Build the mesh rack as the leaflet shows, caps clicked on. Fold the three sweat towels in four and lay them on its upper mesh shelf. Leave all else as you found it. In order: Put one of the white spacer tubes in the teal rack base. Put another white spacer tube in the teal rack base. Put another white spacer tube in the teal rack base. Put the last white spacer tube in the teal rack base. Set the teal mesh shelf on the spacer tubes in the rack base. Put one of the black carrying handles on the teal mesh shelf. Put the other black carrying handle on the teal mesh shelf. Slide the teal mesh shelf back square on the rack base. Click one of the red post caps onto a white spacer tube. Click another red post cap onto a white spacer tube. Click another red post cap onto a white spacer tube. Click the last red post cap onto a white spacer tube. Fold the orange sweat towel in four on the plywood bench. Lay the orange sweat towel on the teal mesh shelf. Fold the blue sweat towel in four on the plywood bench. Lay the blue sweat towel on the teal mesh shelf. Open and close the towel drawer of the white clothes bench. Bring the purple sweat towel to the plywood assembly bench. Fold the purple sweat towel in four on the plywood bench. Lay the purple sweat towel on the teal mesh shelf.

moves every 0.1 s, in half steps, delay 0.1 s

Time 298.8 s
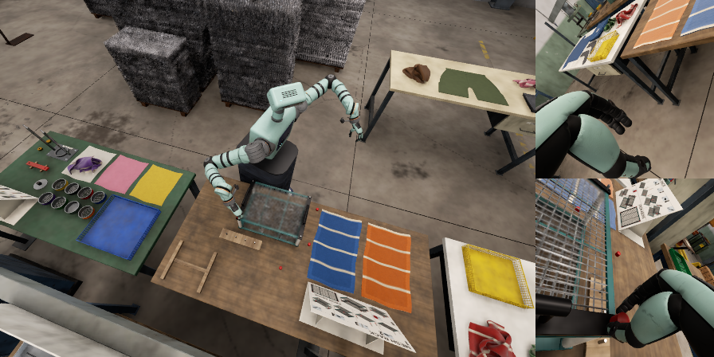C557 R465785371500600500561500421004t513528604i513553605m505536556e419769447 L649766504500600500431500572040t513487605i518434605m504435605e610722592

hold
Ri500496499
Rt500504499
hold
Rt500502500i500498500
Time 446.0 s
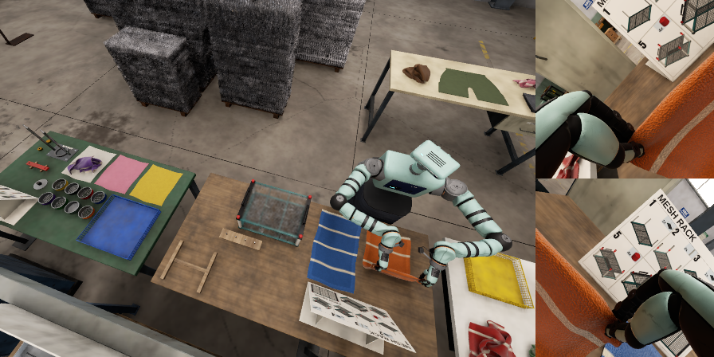C557 R650795307496599487471486405002t513526605i519540605m507541606e602762385 L702795291495599487530514594001t514472605i518459605m504458606e785754331

R514494539503500499500 L516494539503500499500
R516494544 L516494544504500500500
R517496547504500500500 L517496547504500500500
R517502547505500498500 L517502547
R515508546 L515508546503500497500
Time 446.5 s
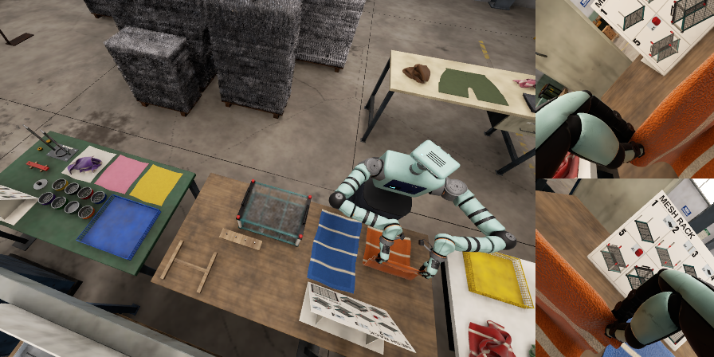C557 R654795317496599489471488405002t513526605i519540605m507541606e601760387 L705795301496599490530511595001t514472605i518459605m504458606e790751332

R513516545504500500500 L513514545505500498500
R514520543504500500500 L514518543
R515522541505500498500 L515522541503500499500
R515522541 L515524541505500498500
R515522541503498499500 L515524541
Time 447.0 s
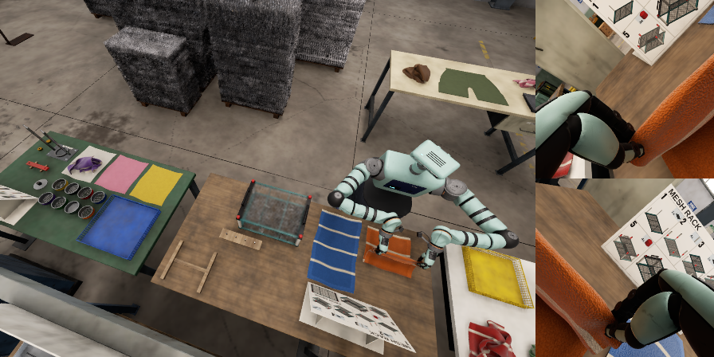C557 R658800329497600492470492405002t513526605i519540605m507541606e599761388 L709800313497600492530508595001t514472605i518459605m504458606e793752333

R513522540503498499500 L513522540503500499500
R513524540504500500500 L514524539503500497500
R514526539504500500500 L514526539
R513528536503500497500 L512528538504500500500
R511528535503500497500 L513528536
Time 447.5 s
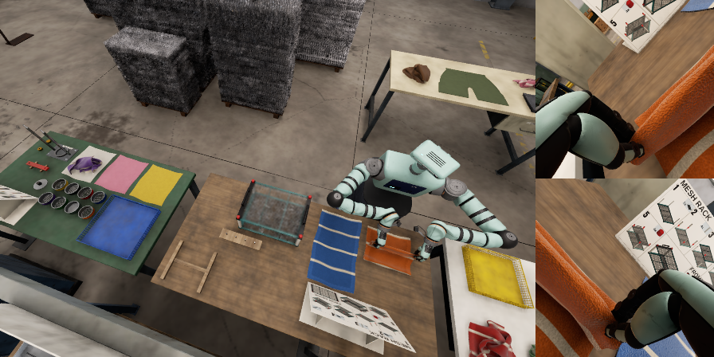C557 R662807340498600495471495404002t513526605i519540605m507541606e599763389 L713807324498600495530505595001t514472605i518459605m504458606e794755333

R512530538504500500500 L513528536503500499500
R512530538 L513530536503500497500
R511530535503500499500 L513530536505500498500
R512528533503500497500 L514528534
R511524531504500500500 L511526531503500499500
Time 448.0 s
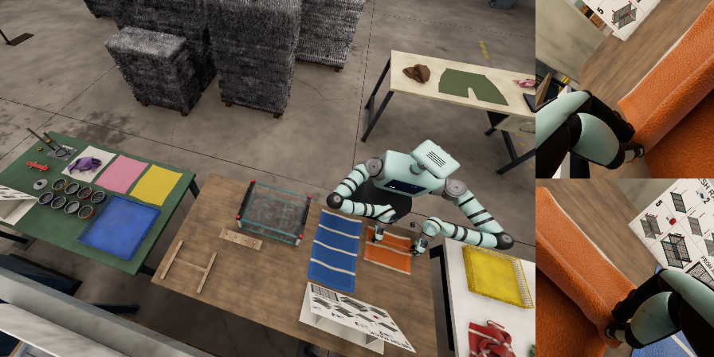C557 R665816349499600498471498404002t513526605i519540605m507541606e599769389 L717816333499600499530502595001t514472605i518459605m504458606e794760333

R509518525 L507518525503500499500
R505512518 L505514518e506546507
R503506512501500498500 L504508511e515574515
R503502508 L504502506e512554512
L503498503e505520504
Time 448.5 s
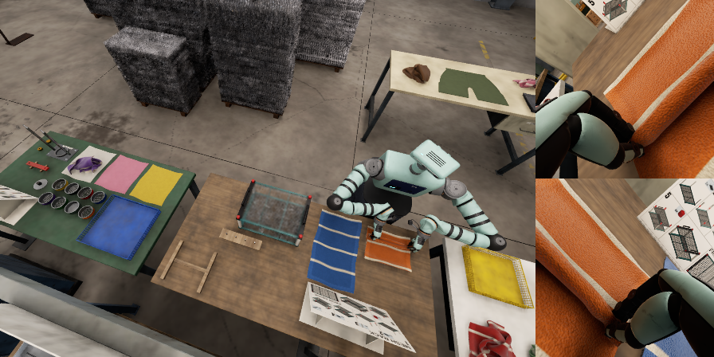C557 R667822355500600500470500404002t513526605i519540605m507541606e600772389 L719822339500600500530500595001t514473605i518459605m504458606e796771335

Le502504501
hold
Rm497492496 Lt501478492i498514494
Rt501516495i498495498m497499498 Lt500486495i499505497m499500498
Rt500500499i500512501m498513500 Lt499502499i500486502m499488500
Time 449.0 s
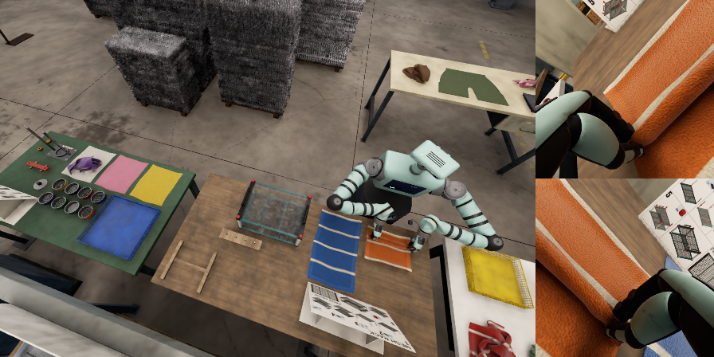C557 R667822355500600500470500404002t513526605i519540605m506541606e600772388 L719822339500600500530500595001t514473605i518459605m504458606e796773335

Rt500488500i500524501m500521501 Lt499513500i500478501m499478501
Rt500485500i499523500m500518500 Lt498516500i500480500m500481500
Rt500486500i499518499m500515500 Lt499514500i500485498m500486499
Rt500494500i499507499m500507499 Lt500506500i500493499m500494499
Lt500502500
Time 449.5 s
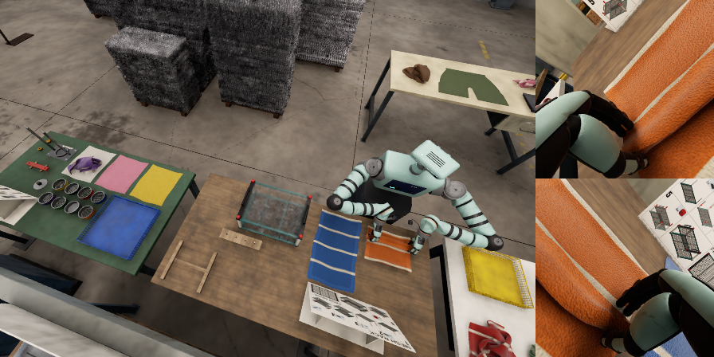C557 R667822355500600500471500404036t513514605i518564606m503562606e600772388 L719822339500600500530500595036t513485604i518437606m503437606e796773335

Ri500499500
hold
hold
Li500501500
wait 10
R502498501502500501500 L499498502503500499500
R500498500504500500500 L499498502505500498500
R501496498508500497500 L498496499507500499500
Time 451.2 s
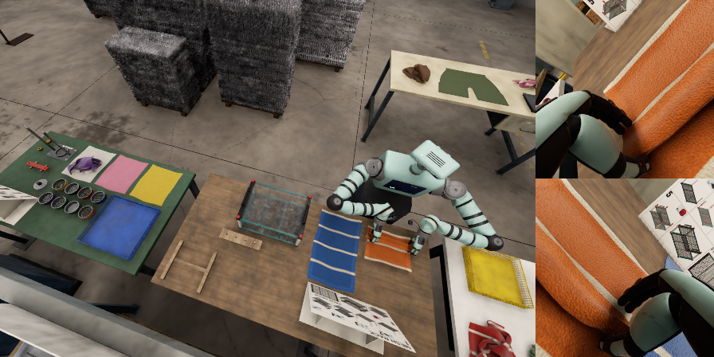C557 R667822355500600501471501404041t513512605i517565605m503566605e601772388 L719822339500600501530499595040t513487604i518435605m503434605e796773335

R503496499508500497500 L498496499510500498500
R503496497510500498500 L498496499511500496500
R502498496512500497500 L497496497511500496500
R502498496512500497500 L497498497511500496500
R502496496511500496500 L498498499510500498500
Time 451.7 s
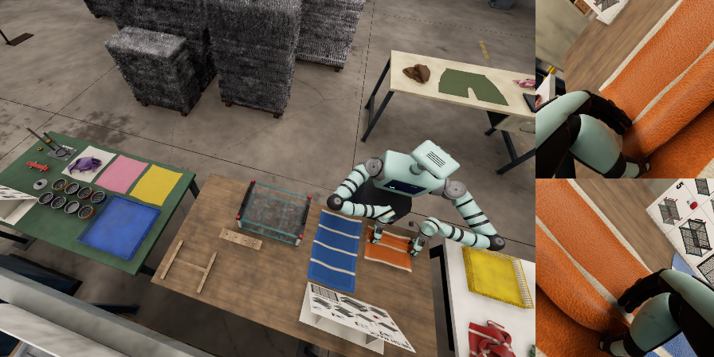C557 R668822354503599510471510405041t513512605i517565605m503566605e600771388 L719822338503599510530489595040t513487604i518435605m503434605e796771335

R503496497511500496500 L499496497512500498500
R503498499511500496500 L498496499512500497500
R502498501511500496500 L500498500511500496500
R501498503512500497500 L499498502511500496500
R502498505512500497500 L499498506512500497500
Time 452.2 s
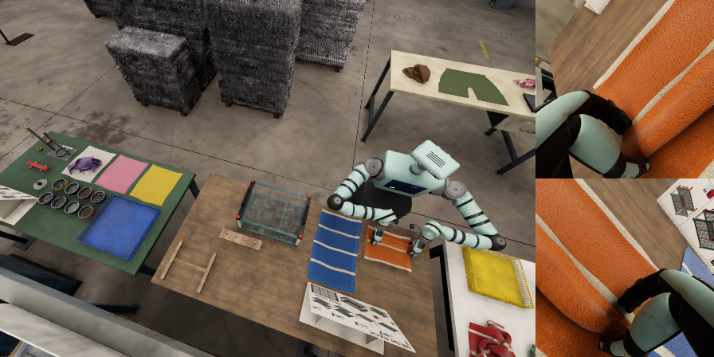C557 R668822354506598521471522407041t513512605i517565605m503566605e601770388 L718822338506598521529478593040t513487604i518435605m503434605e796770335

R503498508511500496500 L502500510512500497500
R504498515510500498500 L506498516511500496500
R505498524512500498500 L508496523511500496500
R507496529512500497500 L509496530512500497500
R511496531511500496500 L510496533512500497500
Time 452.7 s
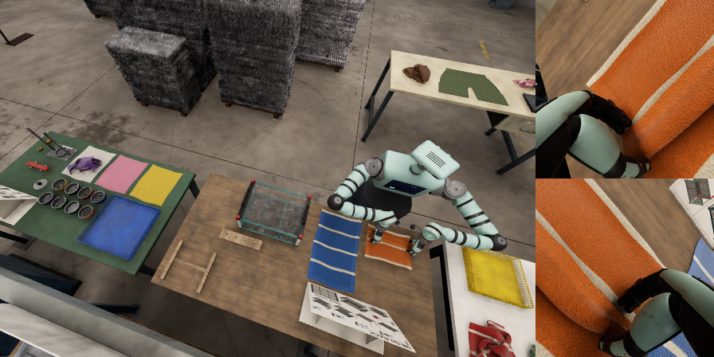C557 R669822357509594531472533410041t513512605i517565605m503566605e601769387 L719822341510594532528467590040t513487604i518435605m503434605e795768334

R510496533511500496500 L510496533510500498500
R509496534510500498500 L510496533508500497500i499500500
R509496534510500498500i501501500 L509496534508500497500
R512494533508500497500 L509496534508500497500
R511494535508500497500e502504501 L512494533508500497500
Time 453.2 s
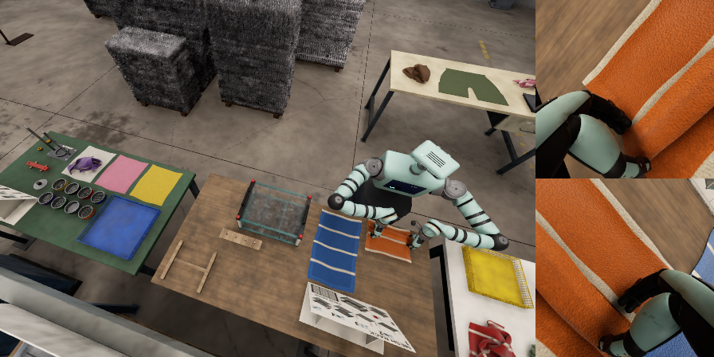C557 R672821366512591540473542413041t513512605i518566605m503566605e601767387 L722821350512591540527458587040t513487604i517435605m503434605e796766334

R510494533507500499500 L510492533508500497500
R507482525504500500500 L506482527i500499500
R504472517503500499500i500499500 L504472517503500499500i501500500
R504472511i499499500 L502472510
R502474505 L501476507502500501500
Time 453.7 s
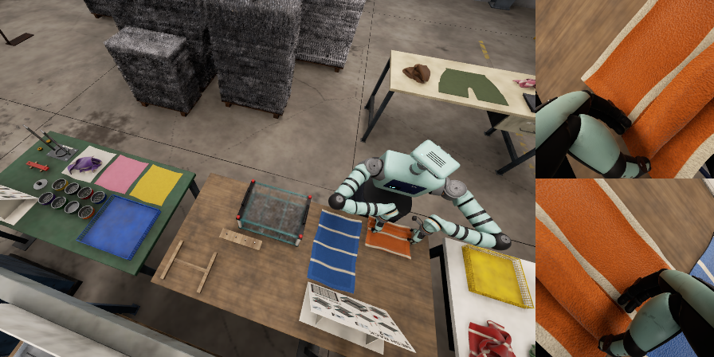C557 R674818373514588545474547415041t513512605i518566605m503566605e601764387 L724818357514588544527453584040t513487604i517434605m503434605e795762334

R500480504 L501480503
R501488503 L501486503
R501492503
R501496503
hold
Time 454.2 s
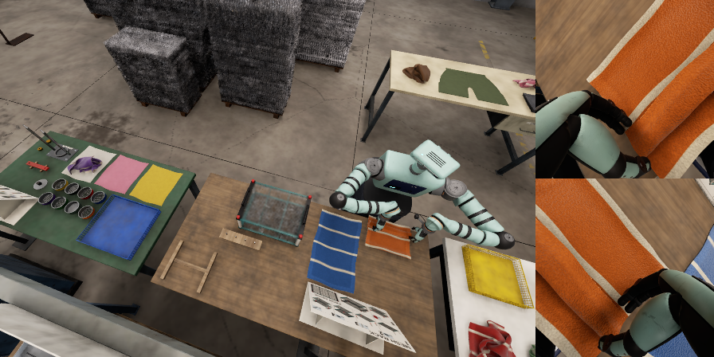C557 R675814374514588545474547416041t513512605i517565605m503566605e601760386 L725814358514588545527453584040t513487604i518434605m503434605e796759334

hold
R496496494497500501500t500503500i500497500m500498500 L498496495496500500500t500497500i500503500m500503500
R491496485492500503500t500505500i500495500m500495500 L494496484490500502500t500495500i500505500m500505500
R484496476485500504500t500502500i500499500m500500501 L490496474487500505500t500498500i500501500m500501500e502514501
R479496467482500505500t500507499i500496500m500498500 L486498466482500505500t500492499i500505499m500502499
R477496462480500507500t500502500i500499500m500498500 L484498461480500507500t500501500i500501500m500501500
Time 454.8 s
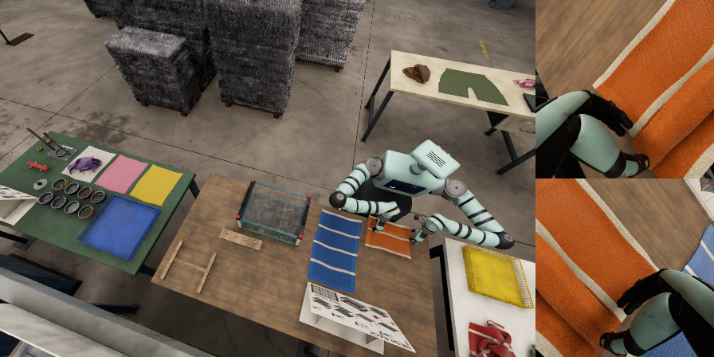C557 R673814370512591540473541413034t513516605i517562605m504563605e600760387 L723814354512591540528458587034t513484604i518438605m503438605e795760334

R476498459478500506500t500506499i500496499m500497499e490518513 L483496458480500507500t500493499i499505499m500503500
R478498460478500506500t500499500i501500500m500498500e490522513 L483496458478500506500t500501500i500500501m500501500
R478500460477500508500t500499500 L483500458477500508500t500495500i500503500
R479504458477500508500 L484504456477500508500t500502500i500498500
R484508456478500506500 L487508455478500506500t500502501i500499500
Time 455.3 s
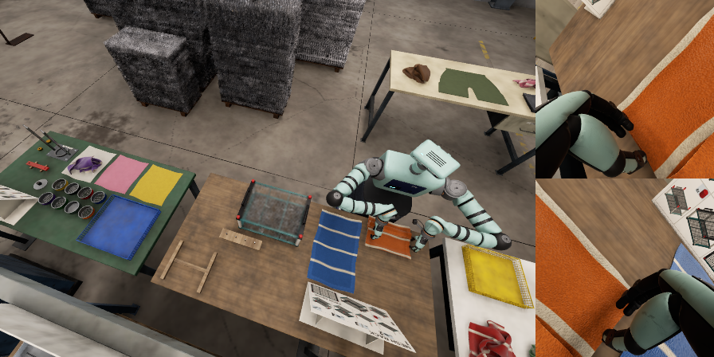C557 R666814358506598521471522407029t513519604i518560605m504561605e598763390 L718814341507597521530478593027t513480604i518441605m503439605e795763334

R487510455478500506500i499500500 L487510455478500506500
R486512457480500507500 L486514457479500508500
R490520467484500506500 L489520469484500506500
R495526481488500503500 L495526481489500504500
R499522493 L497522492
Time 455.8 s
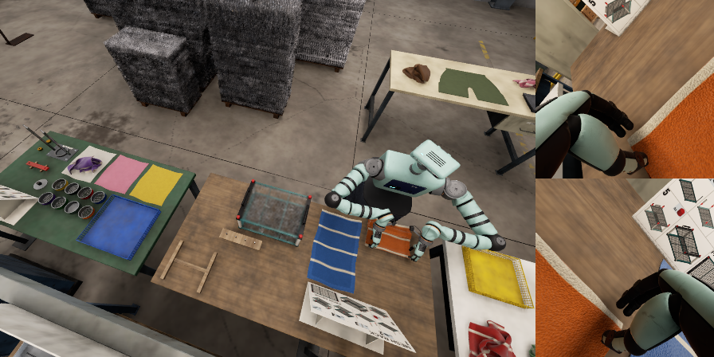C557 R662819345500600503471503404030t513518604i517560605m504560605e598770391 L714818329501600503530497595030t513482605i518440605m503439605e794770334

R500514500 L498514499497500501500
R499506502 L499506502
hold
R501498503
hold
hold
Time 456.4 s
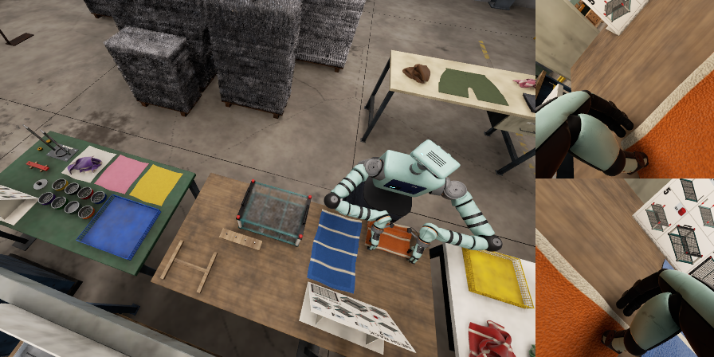C557 R661823344500600500471500404030t513518604i517560605m504560605e598774392 L714823327500600500530500595030t513482605i518440605m503439605e795773335

R501498503 L501498503
R501500503 L501500503
hold
L499500502
R500498500
R500500500 L501500503
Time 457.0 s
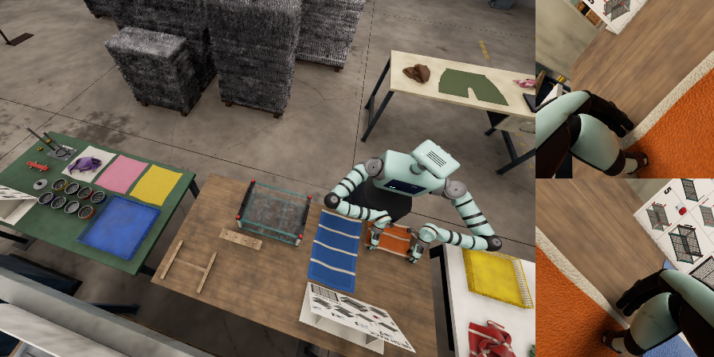C557 R661823344500600500471500404030t513518604i517560605m504560605e598774392 L714823327500600501530500595030t513482605i518440605m503439605e795774335

R501500503
hold
R501498503 L499500502
R501500503
Lt500500499
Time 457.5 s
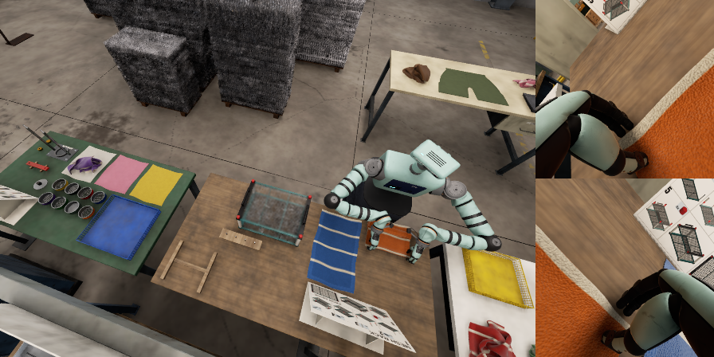C557 R661824344500600500471500404030t513518604i517560605m504560605e598774392 L714824327500600500530500595030t513482605i518440605m503439605e795774335

L501498503
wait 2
Rt500502500i500498500m500497500 Lt500498500i500503500m500502500
Rt500505500i500495500m500495500 Lt500496501i500505500m500504501
Rm500495500 Li500505500
Rt500504500i500495500m500495500 Lt500496500i500505500m500504500
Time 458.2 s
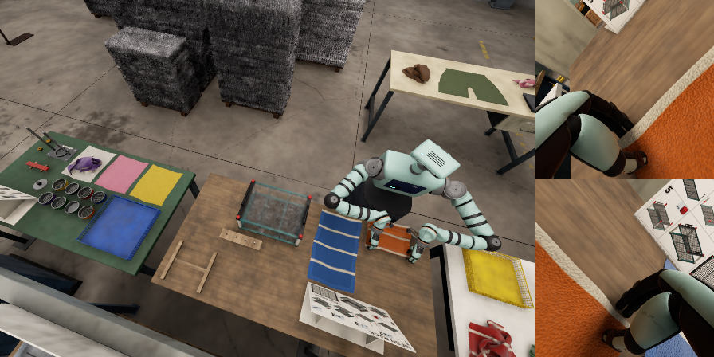C557 R661824344500600500471500404024t513521604i517557605m504557605e598775392 L714824327500600501530500595025t513480605i518443605m503441605e795774335

Rt500504500i500495500m500495500 L499500502t500494500i500505500m500506500
Rt500504500i500495500m500495500 Li500506500
R500500500t500504500i500495500m500495500 L501500503t500495500i500506500m500505500
Rt500505500i500495500m500495500 L502500501t500494500i500506500m500506500
R501500503t500505500i500495500m500494500 L500502500t500493500i500507500m500506500
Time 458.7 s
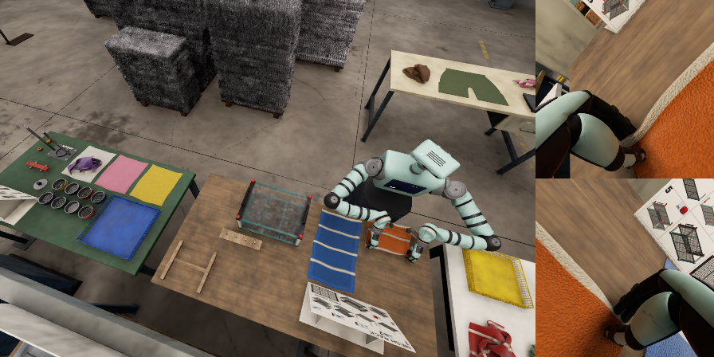C557 R661824344500600500471500404013t513525605i517550605m504550606e598775392 L714824328500600500530500595015t513476605i518450606m503448606e795775335

R501500503t500506500i500494500m500494500 Lt500492499i500507499m500506499
Rt500507499i500494499m500494499 Lt500496498i500508498m500507499
R499502502t500508499i500493499m500493499 Lt500497499i500504499m500506500
Rt500505499i500493499m500493499 Lm500506500
Rt500503499i500493498m500498499 Lm500506499
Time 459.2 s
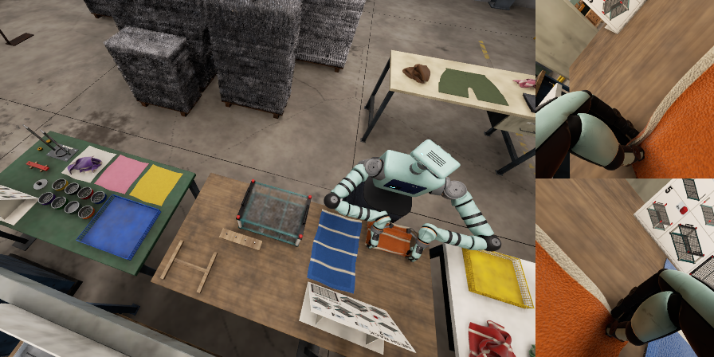C557 R661824344500600500471500404005t513528605i518545606m503545607e598775392 L714824327500600500530500595007t512475605i518455606m503456606e795775335

Rt500505499i500497499m500496498 Lt501492498i499505498m500503498
Rt501513497i500495498m500494497 Lt502484495i499510496m501505497
R501500503t502520493i499493497m501491496 Lt503477492i498515494m501507496
Rt502524490i499490495m501489495 Lt503477491i498515494
R501502503 Lt502479492m500507496
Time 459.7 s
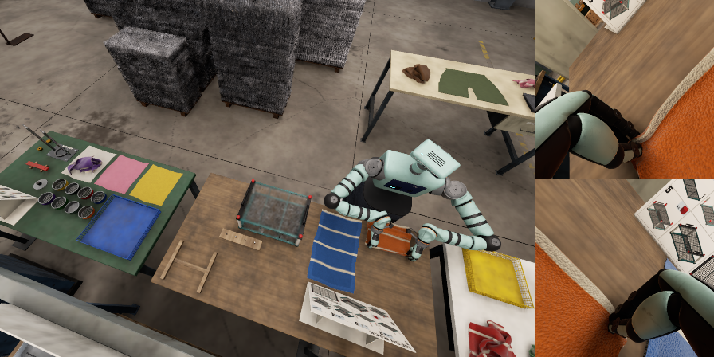C557 R661824344500600500471500404000t512532605i517538604m503542606e598775392 L714825327500600500530500595000t513471604i520458605m504458605e795775335

Lt502478491m500508496
Ri499488494 L501502503t502477491i497514493
hold
Li497515493m502507497
R499502502
hold
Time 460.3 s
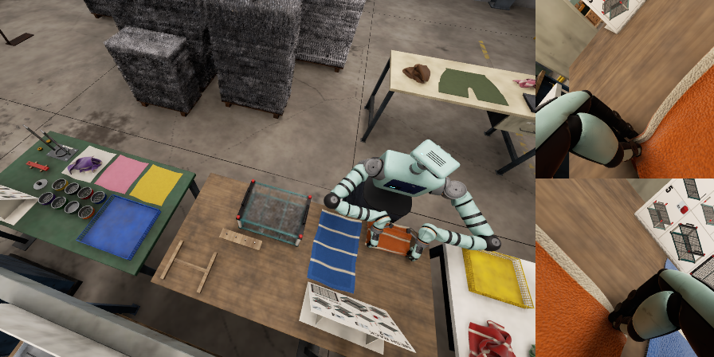C557 R661825344500600500471500404000t511537603i518538604m503539604e598775392 L714825327500600500530500595000t512470604i517457606m502460605e795775335

L501502503
Rm501494497 Lt502477491m501508496
hold
R502502501
Lt502476491
Rt504518492
L501504503
Li497516492
L501502503
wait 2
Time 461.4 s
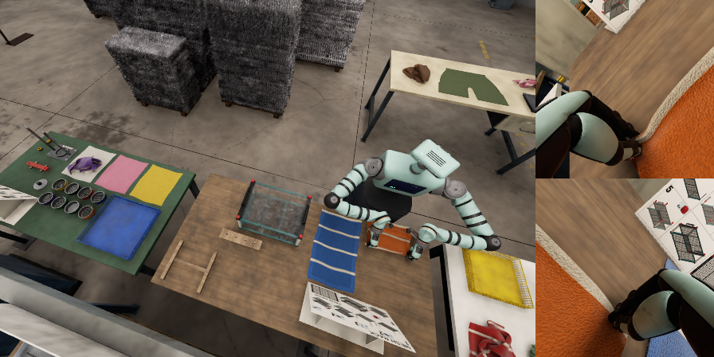C557 R661825344500600500471500404000t511538603i518538604m502538604e598775392 L714824327500600500530500595000t512470605i518457606m503460606e795775335

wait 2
R501494503 L501496503
R501486503 L501488503
R501476503m502494497 L501476503i498518492
R502464505 L500466504500498500500
R502458505 L499460506
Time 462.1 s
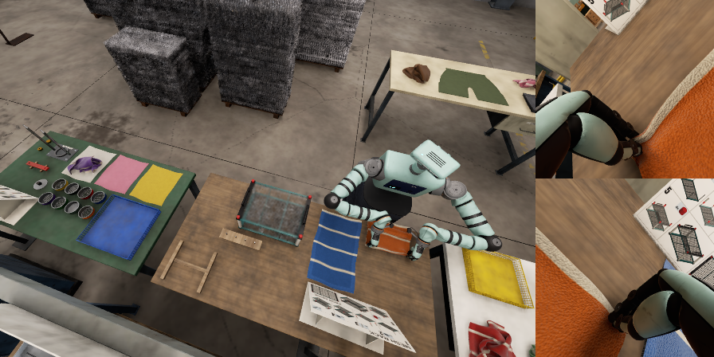C557 R661823344500600500471500404000t511538603i518538604m503538605e598774392 L714822327500600501530499595000t512470605i518457606m502460606e795773335

R502458505 L500460504m502509495
R503464503m500493496 L501466503498500499500
R501472503t502508497i498497498m499499498 L498472504
R501480503 L498478504
R501484503t503514494i498491496m499497497 L501486503
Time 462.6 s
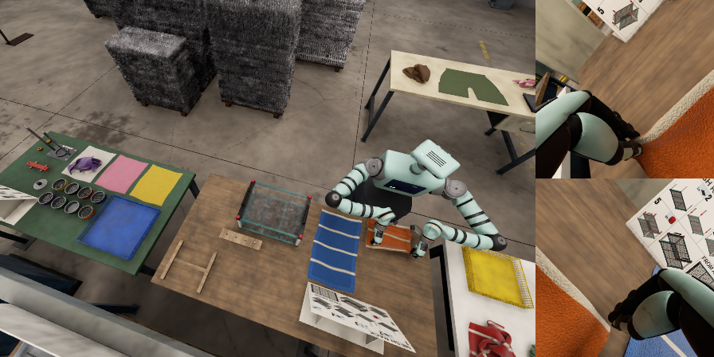C557 R662813344500600500471500404000t512538603i518539604m504539605e597767391 L714813328500600500530500596000t513470605i518458606m502461606e794767334

Rt502506498i500495498m500499499
Rt502500500i501498500m500501501 L499496502
Rt501499500i501499500 L499496502
hold
hold
R501502503t500495500i500504501m499505500
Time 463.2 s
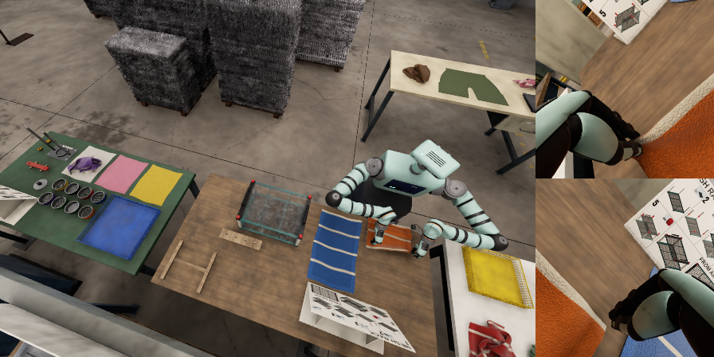C557 R662811345500600500471500404000t511537603i519542605m503541606e598765391 L714811328500600500530500596000t513470605i518458606m502461606e794765333

R501506503t500486501i501513502m499514501
R501510503t500480501i501520501m499517501
R501514503i500518500m501516500
R502518505t501490500
R502520505t501496500
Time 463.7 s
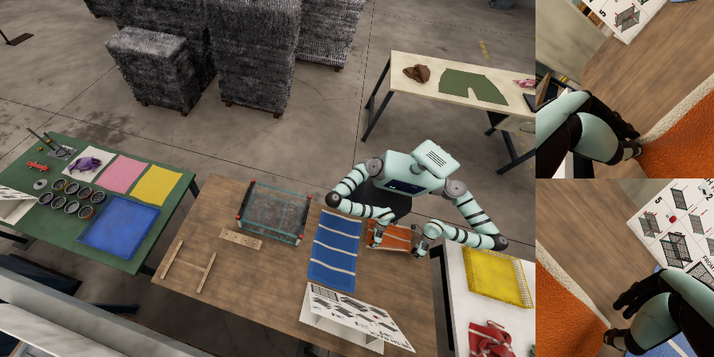C557 R662815345500600500471500404028t511518604i519559607m502559606e598767391 L714811328500600500530500596000t513470605i518458606m502461606e794765333

R501520503t501499500i499502499
R501518503
R501518503t501501500i499500499m500500499
R501518503
R501516503
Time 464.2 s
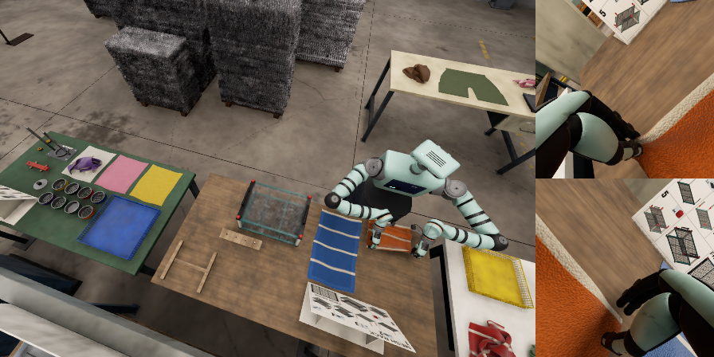C557 R662821345500600500471500404033t512517604i518562605m503562605e598772391 L714811328500600500530500596000t513470605i518458606m502461606e794765333

R501512503
R501508503
R501504503
hold
hold
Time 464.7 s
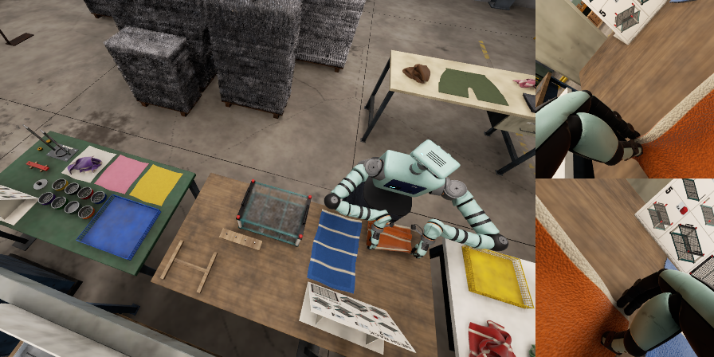C557 R662824345500600500471500404032t513517604i518562605m503562605e598775392 L714811328500600500530500596000t513470605i518458606m502461606e794765333

hold
R499498502
R499500502
hold
R501500503
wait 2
R500500500t500499501
R500502500
hold
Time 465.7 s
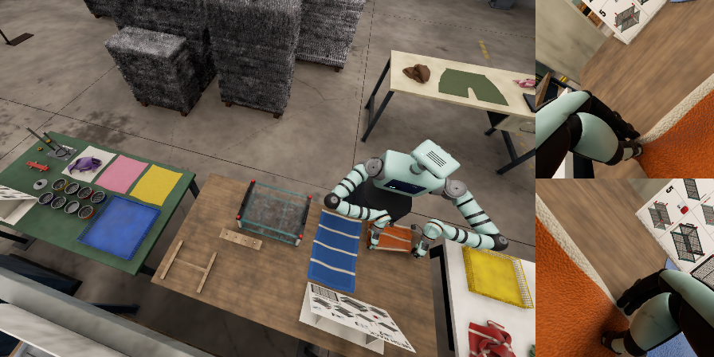C557 R662825345500600500471500404033t513517604i518562605m503562605e598775392 L714811328500600500530500596000t513470605i518458606m502461606e794765333

R501500503
hold
R499502502
Rt500499500
hold
Rm500500501
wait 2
Rt500506500i500496500m500495500
Rm500494500
hold
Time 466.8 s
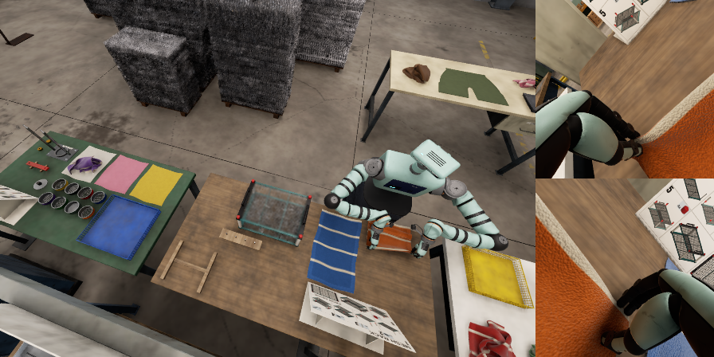C557 R662825345500600500471500404031t513517605i518561605m503561606e598775392 L714811328500600500530500596000t513470605i518458606m502461606e794765333

Rt500507499i500496500m500494499
Ri500496500m500494499
Rt500506499i500496500
Rt500501500i500496500m500495500
Ri500495500m500495500
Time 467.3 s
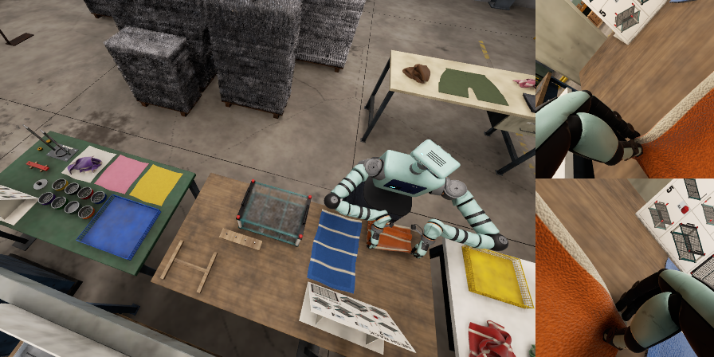C557 R662825345500600501471500404021t513521605i518556605m503553605e598775392 L714811328500600500530500596000t513470605i518458606m502461606e794765333

Ri500495500m500495500
Ri500494500m500494500
Ri500494500m500494500
Ri500493499m500493499
R501502503i500492500m500492499
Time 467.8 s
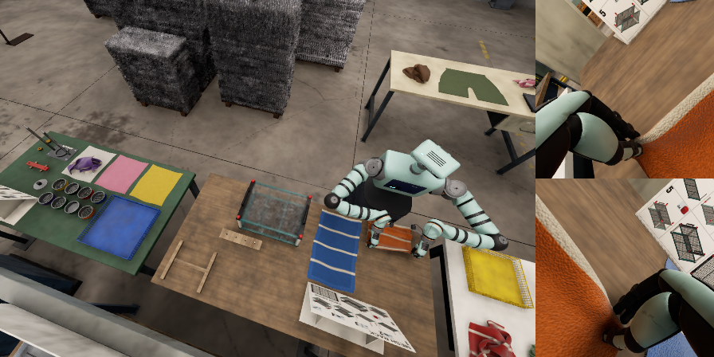C557 R662824345500600500471500404017t513520605i518550606m503548607e598775392 L714811328500600500530500596000t513470605i518458606m502461606e794765333

Ri500493499m501492498
Ri500493499m501492499
Ri500493498m501497498
R500500504t500508499i499496499m500496498
Rt501516496i499492497m500494496
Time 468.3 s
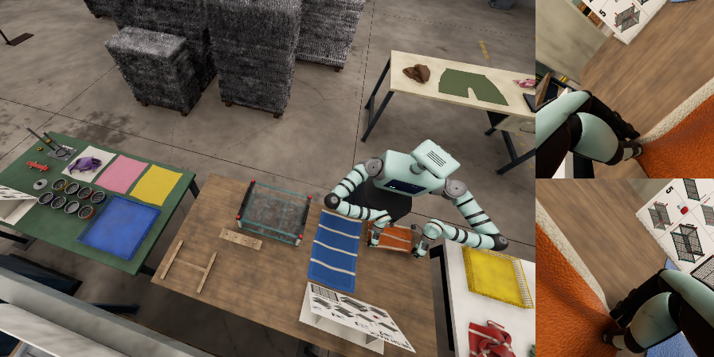C557 R662824345500600500471500404010t513520605i518542606m503543607e598775392 L714811328500600500530500596000t513470605i518458606m502461606e794765333

R499502502t501523493i498488494m501491495
Rt502523492i498486493m501491495
hold
Rt501522493i497487494
hold
hold
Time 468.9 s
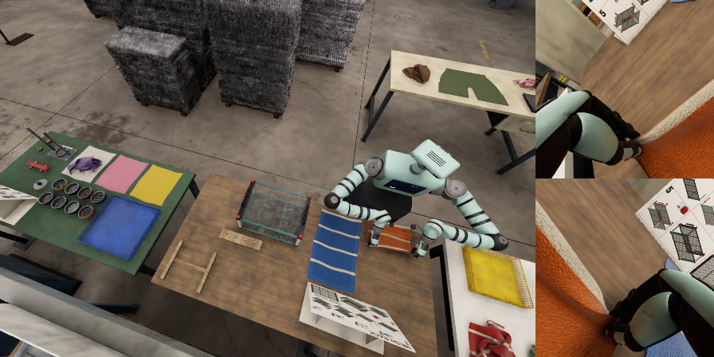C557 R662824345500600500471500404003t514525604i518541605m505540605e598775392 L714811328500600500530500596000t513470605i518458606m502461606e794765333

Ri499486493m500491496
Rt502522492
Ri499485493
hold
R499500502
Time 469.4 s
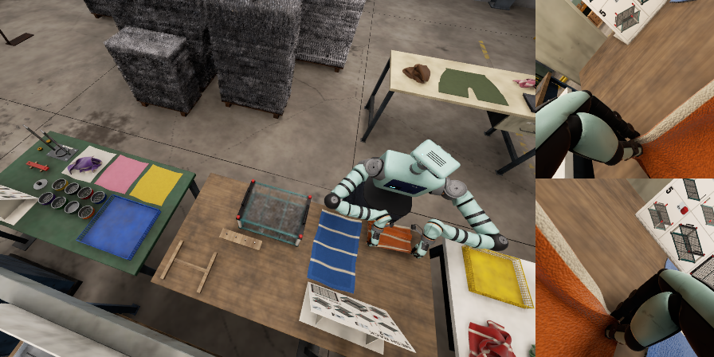C557 R662824345500600500471500404002t513525604i517541605m502538605e598775392 L714811328500600500530500596000t513470605i518458606m502461606e794765333

Rt502523492
R499502502
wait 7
R499492502 L501490503
R498482504 L500482504
R500468504 L500474504
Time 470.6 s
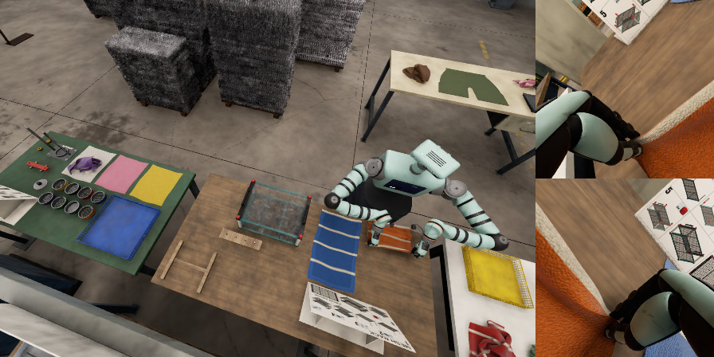C557 R662823345500600500471500404002t513525605i518540605m502537605e598775392 L714810328500600500530500596000t513470605i518458606m502461606e794765333

R501454503 L501466507
R501448503500502500500 L503460508
R500444504 L503458508
R500444504 L502458505
R501446503 L500458504
